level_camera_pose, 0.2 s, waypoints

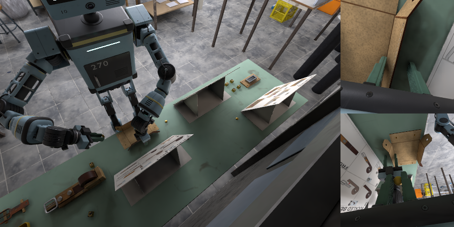R -329 780 364, 55 76 34, -61 9 79, 17. L -137 976 438, 0 100 -1, 58 -1 -82, 42. Base. Camera 1795, 3 83 55, 100 -3 0
R418695341555576534439509579017 L466744359500600499558499418042 B500500500

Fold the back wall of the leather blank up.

R418695341555576534439509579000 L467744358500600499558499418042
